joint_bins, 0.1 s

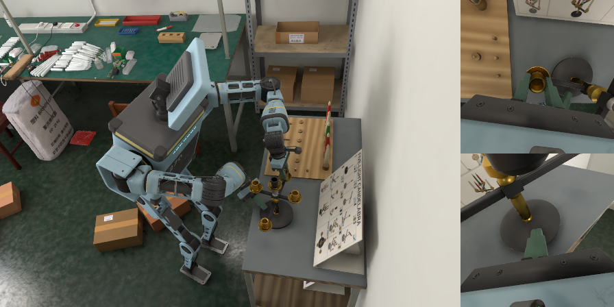R joints 105 -15 -128 92 -141 96 -39, 460 47 31, 81 -24 -54, -29 -96 -1, 0. L joints 105 41 -89 108 -107 85 -105, 504 184 137, 20 2 -98, 13 -99 0, 29. Torso joints 445. Base. Camera 950 -772 1445, -41 54 -73, 86 49 -12

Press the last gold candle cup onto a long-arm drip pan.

132 126 129 132 127 136 132 0 134 131 133 132 134 134 128 34 128 128 128 128
